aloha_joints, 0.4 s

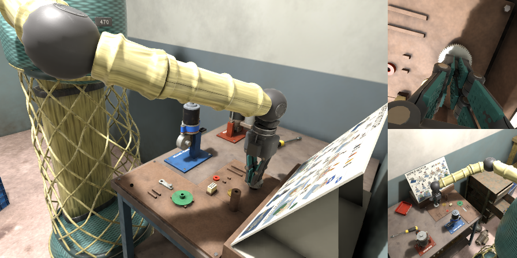R joints 77 11 77 78 80 73 -19, 766 125 51, 0 0 -100, 100 -4 0, 7. Torso joints 821. Base. Camera 1003 -466 490, -57 69 -43, 75 66 6
[1.340, 0.197, 1.350, 1.354, 1.401, 1.273, -0.325, 0.06, 0.821, 0.000, 0.000, 0.000]

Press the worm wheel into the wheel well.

[1.384, 0.260, 1.348, 1.493, 1.348, 1.259, -0.184, 0.00, 0.821, 0.000, 0.000, 0.000]
